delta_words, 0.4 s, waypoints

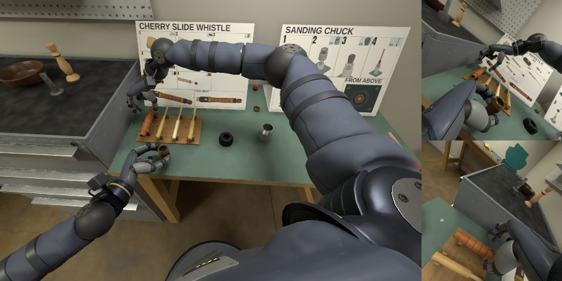R -229 409 458, 0 100 -1, -100 0 6, 41, tips 15 19 124, 24 75 125, 7 75 125, -10 40 66, -21 39 60. L -142 425 283, 80 28 53, 55 0 -83, 24, tips 14 -28 124, 24 -66 125, 6 -67 125, -10 -43 56, -22 -42 51. Base. Camera 1335, 0 79 62, 100 0 0

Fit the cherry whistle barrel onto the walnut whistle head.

R down 25 tipaway 0 close 21t500513499i500488499m499488499r500500498l500500498 L right 0 close 15t502492499i500504499m500505498r500501500l500500501 B500500500
